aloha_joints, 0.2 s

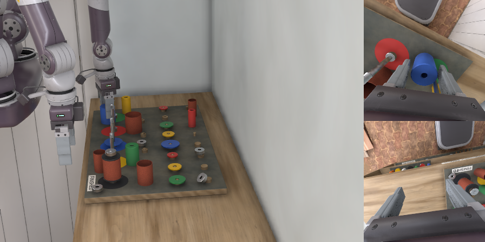R joints 46 6 25 120 0 29 -46, 262 -400 205, 0 0 -100, 0 100 0, 94. L joints 1 28 36 115 -3 1 18, 333 193 61, 0 0 -100, -26 97 0, 63. Torso joints 802. Base. Camera 428 -1650 798, 8 92 -39, 100 -10 -2
[0.015, 0.481, 0.630, 2.012, -0.059, 0.014, 0.309, 0.67, 0.809, 0.109, 0.442, 2.087, 0.000, 0.503, -0.810, 1.00, 0.802, 0.000, 0.000, 0.000]

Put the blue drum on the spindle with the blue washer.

[0.014, 0.454, 0.673, 1.984, -0.079, 0.024, 0.330, 0.67, 0.809, 0.117, 0.428, 2.095, -0.001, 0.503, -0.808, 1.00, 0.801, 0.000, 0.000, 0.000]
